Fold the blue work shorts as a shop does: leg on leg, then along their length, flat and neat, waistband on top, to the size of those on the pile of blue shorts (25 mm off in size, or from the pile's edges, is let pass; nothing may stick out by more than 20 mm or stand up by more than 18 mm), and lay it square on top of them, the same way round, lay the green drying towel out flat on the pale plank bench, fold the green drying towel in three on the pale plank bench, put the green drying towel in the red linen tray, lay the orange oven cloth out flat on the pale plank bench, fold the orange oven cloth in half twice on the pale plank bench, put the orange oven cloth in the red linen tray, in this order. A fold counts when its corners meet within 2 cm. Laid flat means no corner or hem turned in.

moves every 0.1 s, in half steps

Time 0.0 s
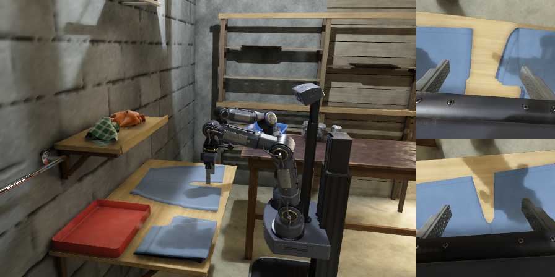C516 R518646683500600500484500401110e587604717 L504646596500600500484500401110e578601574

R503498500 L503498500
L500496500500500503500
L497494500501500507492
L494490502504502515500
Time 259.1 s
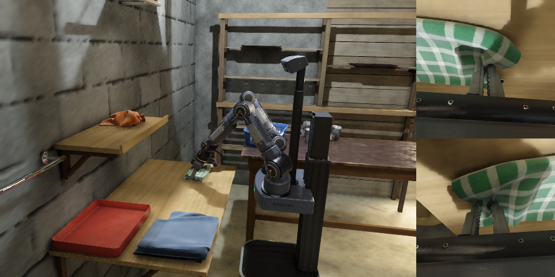C516 R490692751459590512473500404010e562579759 L477692705459590511473499404005e548581672

R502506496499500498495
R502506496499500498495
R502506496499500498495
hold
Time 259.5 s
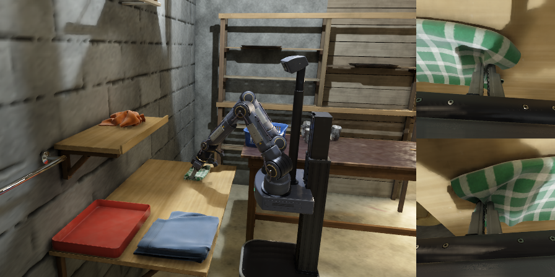C516 R490692751459591512473500404002e562579759 L477692705459590511473500404005e548581672

hold
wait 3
R504502502 L503502500
R502496503 L503496500
R502490503 L503490500
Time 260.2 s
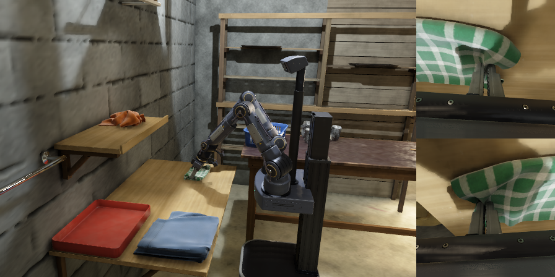C516 R490692751459591511473500404002e562579760 L477692705459591511473500404005e548581672

R502484503 L503484498
R504478502 L503478498
R504478502 L502478499
R502482503 L500482500
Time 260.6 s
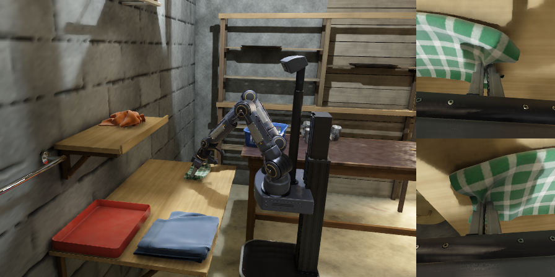C516 R490688752460591511473500404002e565577762 L477688705459591511473500404005e549579670

R501490502 L502488499
R500494500
hold
R502498499
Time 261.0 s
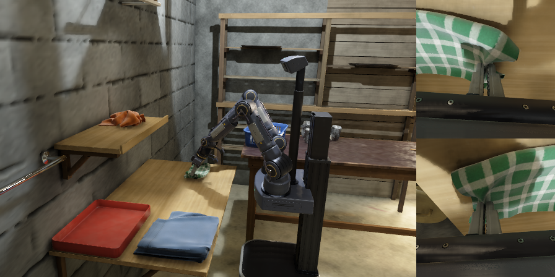C516 R490687752460591511473500404002e566577763 L477687705459591511473500404005e550579669

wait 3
R502502499 L502502499
R500506497 L502504499
R502512496 L502508499
R501516494 L502512499
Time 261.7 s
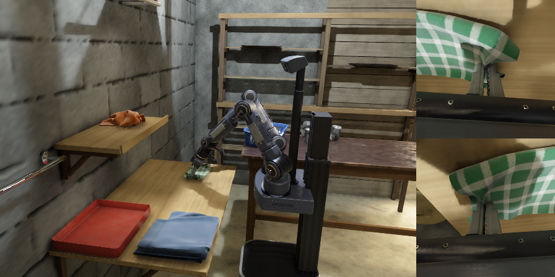C516 R490689752460591511473500404002e565577762 L477688705459591511473500404005e549579670

R501520494 L502514499
R502518496 L502512499
R502514496 L502508499
R502510496 L502506499
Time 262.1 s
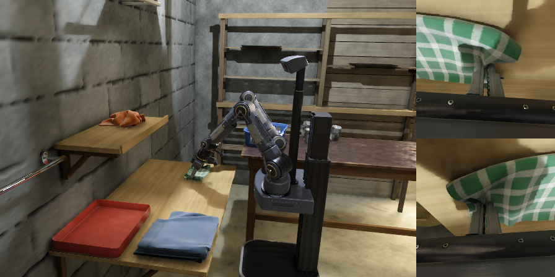C516 R490692751460591511473500404002e562579760 L477691705459591511473500404005e548580671

L502504499
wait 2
R502504499
R502504499500500500509
hold
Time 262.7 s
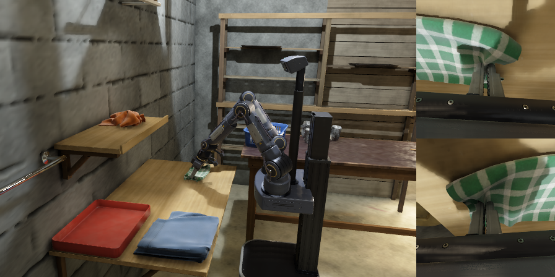C516 R490692751459591512473500404002e562579759 L477691705459591511473500404005e548581671

R502504499497500500517
R502504503
R504504512497500500509
R506504513
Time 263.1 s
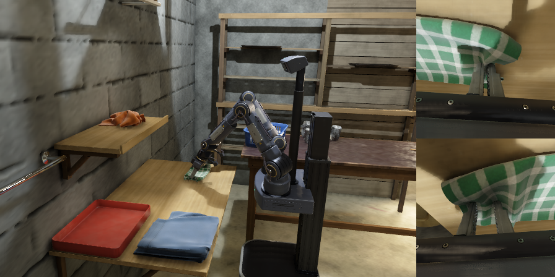C516 R490692751459591510474499404027e562579760 L477691705459591511473500404005e548581671

R506504513498500501508
R506504511
R507504512497500500509
R506506513
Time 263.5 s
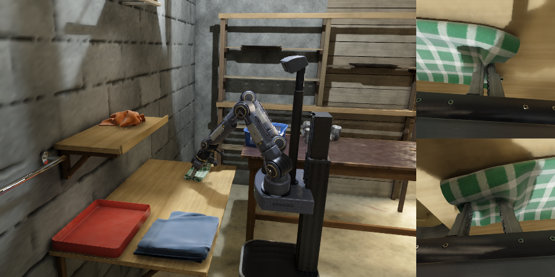C516 R490692752458590509474498403041e563578762 L477691705459591512473500404005e548581671

R505506516499502498509
R507506515500502500500
R507506515497502500508
R507506515
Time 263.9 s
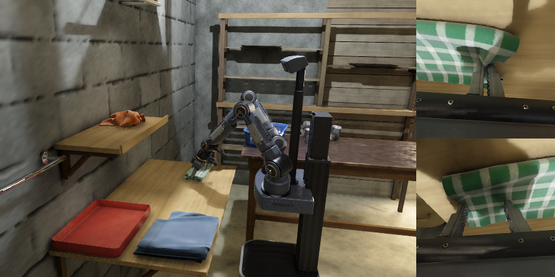C516 R491692755458590508474496404057e564578764 L478691705459591512473501404005e548581671

R508508517
R507508515
R508508517499500498500
hold
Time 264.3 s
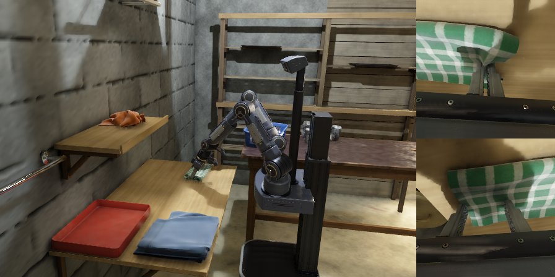C516 R491692756458590507474495404057e565578766 L478691705459591512473501404005e548581671

hold
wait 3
R505508503
R503506500
R504504499502502499500
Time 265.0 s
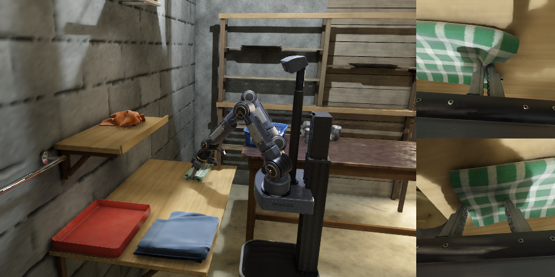C516 R491692756458590506474495404058e565578766 L478691705459591512473501404005e548581671

R504502499
R504496502503502498500
R502490503503500498500
R501486502504500499500
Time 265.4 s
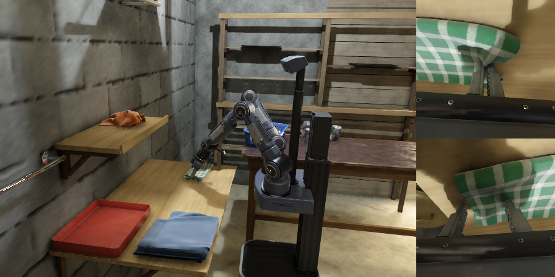C516 R491691757459591508474497404058e565578765 L477691705459591511473500404005e548581671

R503486500
hold
hold
hold
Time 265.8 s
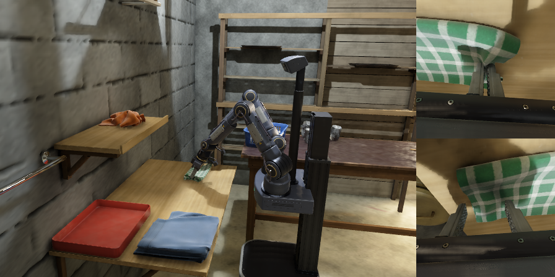C516 R491689757459591510473498404058e566577765 L477691705459591511473500404005e548581671

R502502499
R501504502
R501508502
R501510502498500501497
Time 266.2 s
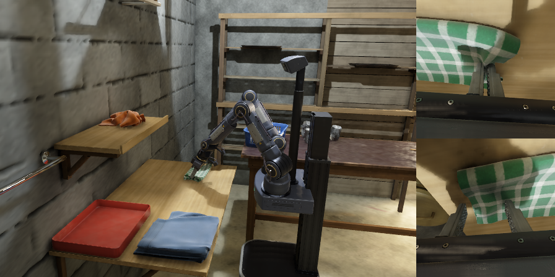C516 R491691757459591510473498404058e565578765 L477691705459591511473500404005e548581671

R501510502
R502510503
R501508502498500501500
R503506500
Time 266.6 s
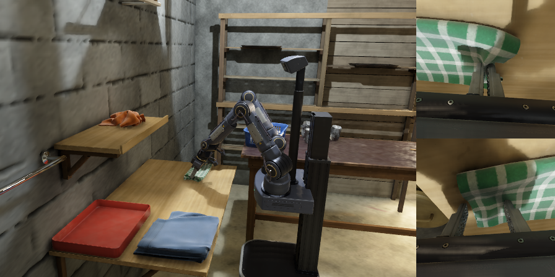C516 R491692757458590508474496404056e564578765 L477691705459591511473500404005e548580671

hold
R503504500
hold
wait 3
R503504500500500497494
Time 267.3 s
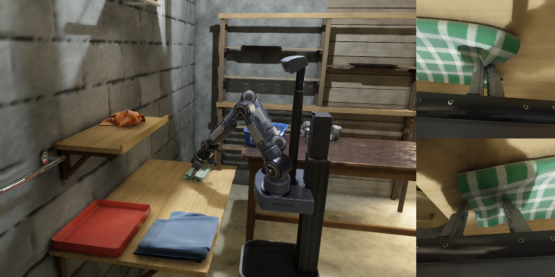C516 R491692757458590508474496404056e564578765 L477691705459591511473500404005e548581671

hold
hold
hold
R502504503502500499497
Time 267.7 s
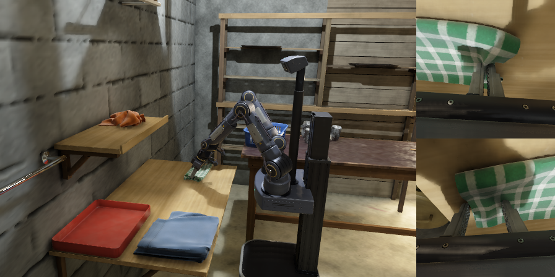C516 R491692757458591507474496404050e564579765 L477691705459591512473500404005e548581671

hold
R502504503502500499496
R503504500
R504504499502502499494
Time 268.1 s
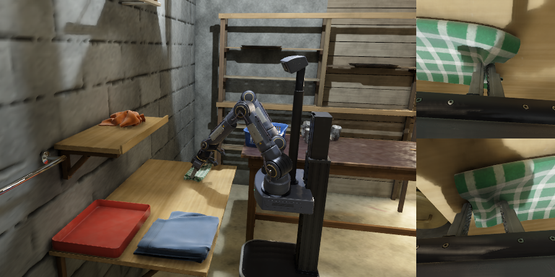C516 R491692757458591507474496404044e564579765 L477691705459591512473500404005e548581671

R503504498
R503504498502500499493
R502504496
R503504498502500499495
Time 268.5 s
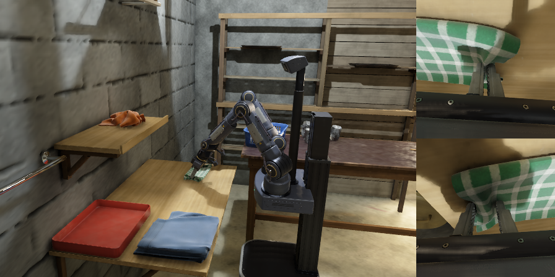C516 R491692756458591507474495404028e564579765 L477691705459591512473500404005e548581671

R502504496
R502506496502500499493
R502506496
R503506498503500498495
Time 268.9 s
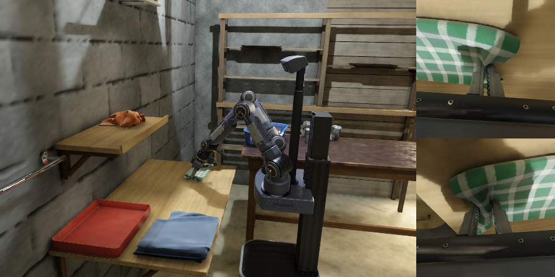C516 R490692755458590507474495404018e563579764 L478691705459591512473500404005e548581671

R502506496
R502506496502502499493
R502506493
R502506493502500499495
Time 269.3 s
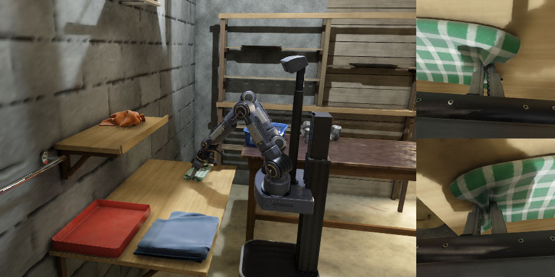C516 R490692754458590508473496404010e563579763 L477691705459591512473500404005e548581671

R502506493
R501506494502500499495
R501506494500500500495
R501506492
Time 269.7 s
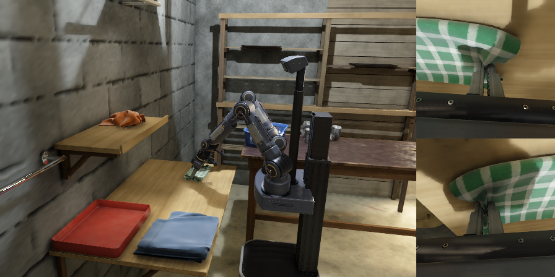C516 R490692753458590508473496404007e563579762 L477691705459591511473500404005e548581671

R501506492
hold
hold
R502506496
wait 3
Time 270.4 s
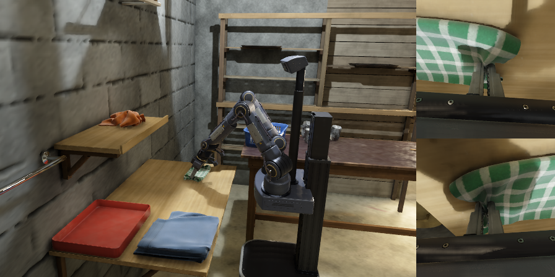C516 R490692752458590508473496404006e563579761 L477691705459591511473500404005e548581671

R500496497 L502492499
R502484496 L502486499
R502468499500500500490 L502474499
R502456499 L502466499
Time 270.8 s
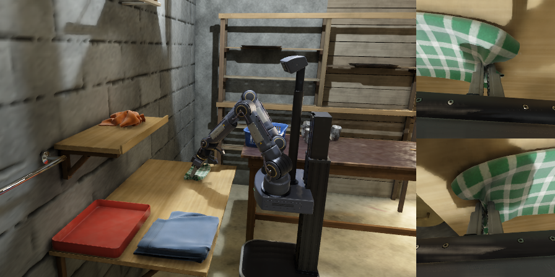C516 R490688752458591508474496404006e565578763 L477688705459591511473500404005e549579670

R501452494500496500500 L505460493501496502500
R500454487503494500500 L506458488500494503500
R499454480504494502500 L508454481500494503500
R499456476504494502500 L508454478500494503500
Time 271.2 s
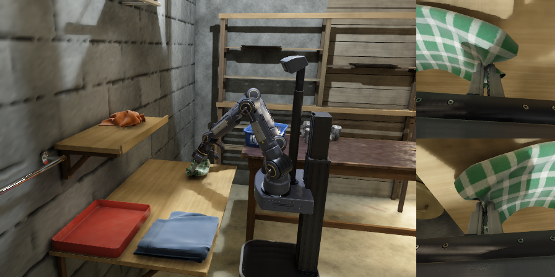C516 R490680750458590508476498403005e570575765 L478680703458590510476500403005e554575667

R499456476501494502500 L506456475501494502500
R497458477501494502500 L503456478501494502500
R494456477501494502500 L500456474500494500500
R493458475503496500500e508498504 L499460476498496501500
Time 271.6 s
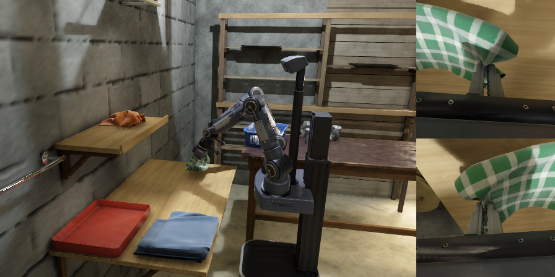C516 R489672745456590507480498402005e574573765 L479671698457590509480500402005e559572661

R490460475503496500500 L499460473500496503500
R490464475501496502500 L497462474500496503500
R491468476501496502500 L499468476500496500500
R493476482 L499476483500496500500
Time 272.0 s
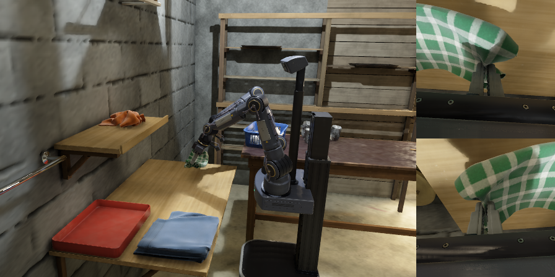C516 R487664740456589507483500401005e575573765 L478664693456589508483500402005e562570656

R497488490501498502500 L500488490
hold
hold
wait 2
B500502500
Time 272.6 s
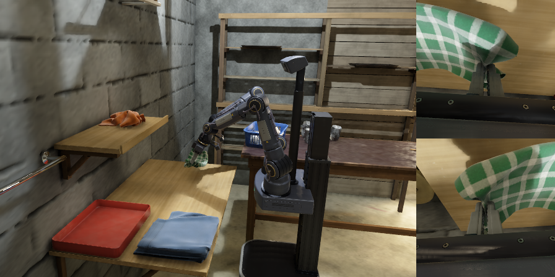C516 R486663739455589507484500401005e575573764 L478663692455589507484500401005e563569655

B500507500
R502498499 L502498499 B500514500
B500521500
B500528500
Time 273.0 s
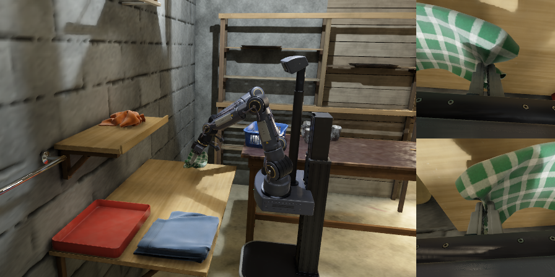C516 R485663734455589507484500401005e574573759 L477663687455589507484500401005e562569650

B500535500
B500541500
B500547500
R502498499 B500553500
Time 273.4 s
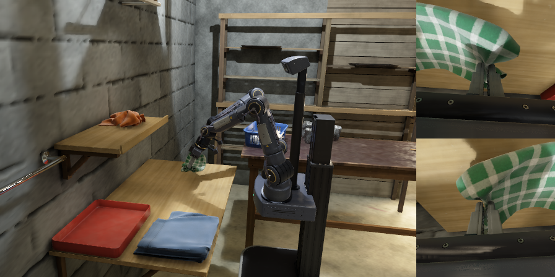C516 R483663718455589507484500401005e571573743 L475663671455589507484500401005e559569634

B501557500
B501562500
B500566500
B500572500
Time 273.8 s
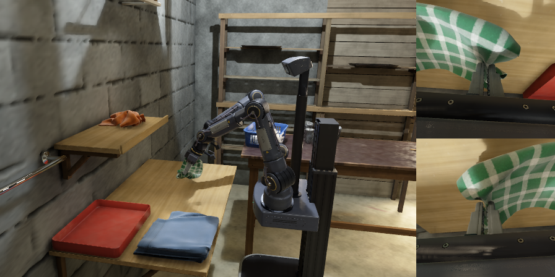C516 R478663694455589507484500401005e567573719 L470663647455589507484500401005e555569610

B500573501
B500575501
B500577500
B500579500
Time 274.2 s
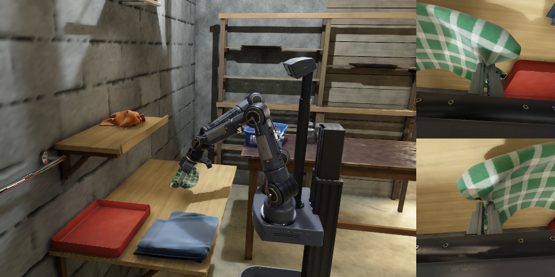C516 R474663667455589507484500401005e562573689 L466663620455589507484500401005e550569579

B500578500
B500577500
B501575500
B501574500
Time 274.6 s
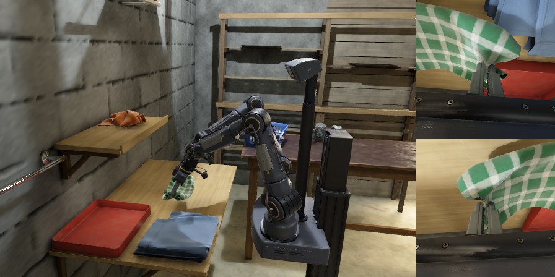C516 R469663632455589507484500401005e557573657 L460663585455589507484500401005e545569548

B500572500
B500569500
B500564501
B500560501
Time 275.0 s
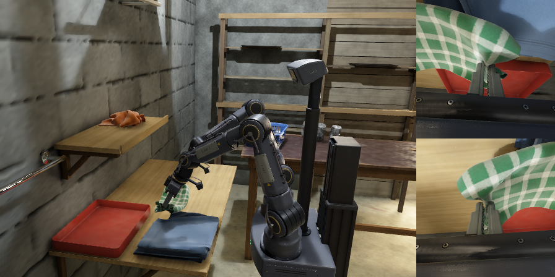C516 R464662604455589507484500401005e553573629 L456663556455589507484500401005e541569520

B500554500
B500549500
B500543500
B500538500
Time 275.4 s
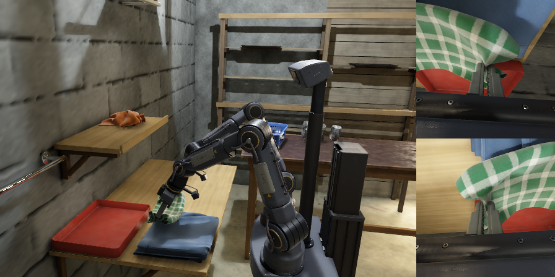C516 R461663585455589507484500401005e549573609 L453663538455589507484500401005e538569500

B500531500
B500524500
B500517500
B500510500
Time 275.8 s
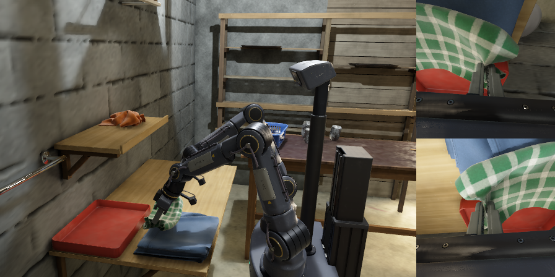C516 R459663573455589507484500401005e548573598 L451663525455589507484500401005e536569489

hold
hold
hold
hold
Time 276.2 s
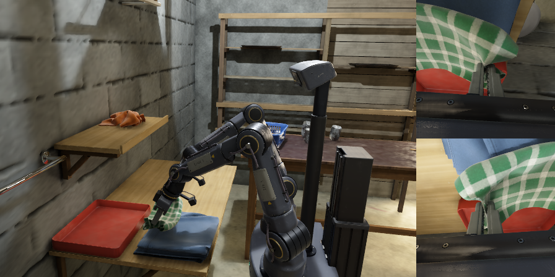C516 R459663572455589507484500401005e547573598 L451663525455589507484500401005e536569488

hold
R494498502501500502500 L494498502
R485498507501500504500 L485498504500500503500
R473500511501500504500 L473500508502500506500
R466500515501500507500 L465500510502500509500
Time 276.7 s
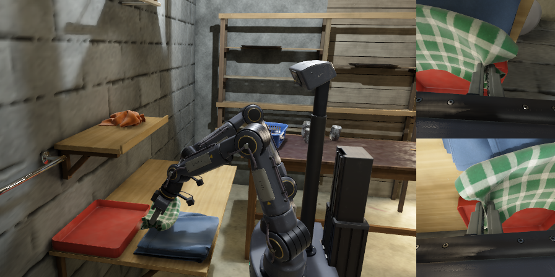C516 R457663573454588508484500401005e546573597 L449663525455589507484500401005e534570490

R456500515502500509500 L456500512502500509500
R450500517502500512500 L452500513500500510500
R448502515503500510500 L447500514502502512500
R447500514503500510500 L446500512502502512500
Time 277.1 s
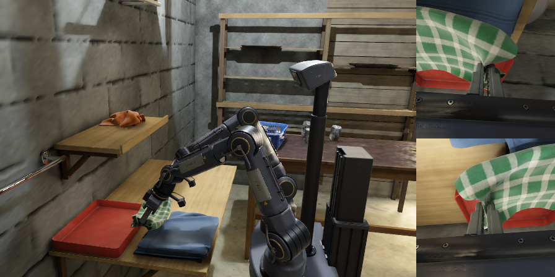C516 R446663577448585509484500401005e541576597 L437663529448585508484500401005e529573494

R446500510502500509500 L446502510503500510500
R443502509500500510500 L445502508502500509500
R445502511500500510500 L445502508502500509500
R446502510502500509500 L445502508502500509500
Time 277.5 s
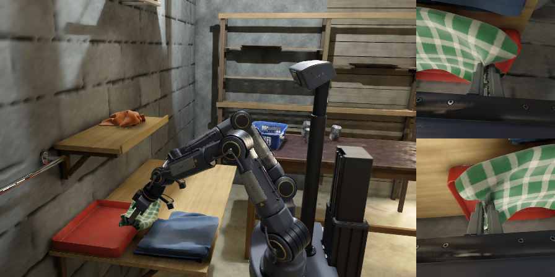C516 R435664579443582509484500401005e534580595 L427664530444582509483500401005e522577497

R448502508502500509500 L446502510502500509500
R445504508502500509500 L445504508502500509500
R445506508501500507500 L446506510501500507500
R448508508501500504500 L448508508501500504500
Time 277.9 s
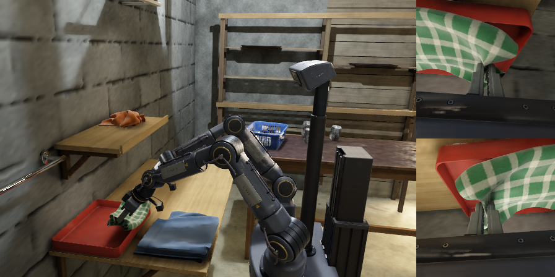C516 R423665581439578510483500401005e527585594 L414665532439578510483500401005e515583500

R448512508 L448512508
R451514509 L449514507
R452520507500500500500 L452520507500500500500
R459524507499500496500 L459524507499500496500
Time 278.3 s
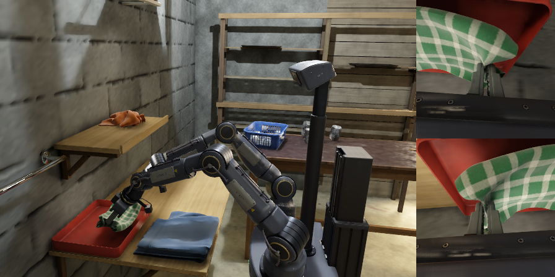C516 R412668583438578510483500401005e519593594 L404668534439578510483500401005e507591501

R465534505498500491500 L465534507498500491500
R471542505499500486500 L471542505497500487500
R478550505498498484500 L480550503498500484500
R486550501496498482500 L487550500498500484500
